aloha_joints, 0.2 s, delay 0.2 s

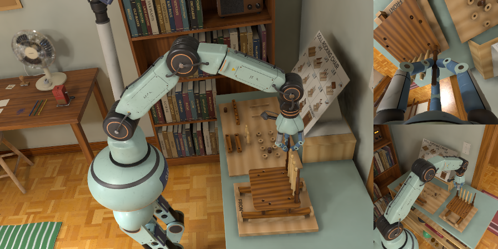R joints 8 38 76 0 62 -39, 588 -90 243, 0 -1 -100, 86 51 -1, 8, tips 0 -13 146, 9 5 146, -11 6 146. Torso joints 320. Base. Camera 379 -1042 1165, -11 77 -63, 99 2 -15
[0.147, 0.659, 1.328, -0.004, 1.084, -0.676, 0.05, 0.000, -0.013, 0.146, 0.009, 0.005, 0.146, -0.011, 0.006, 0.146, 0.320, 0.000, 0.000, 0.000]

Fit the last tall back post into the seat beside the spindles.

[0.148, 0.659, 1.328, -0.004, 1.083, -0.676, 0.21, 0.000, -0.025, 0.146, 0.019, 0.012, 0.146, -0.021, 0.012, 0.146, 0.320, 0.000, 0.000, 0.000]
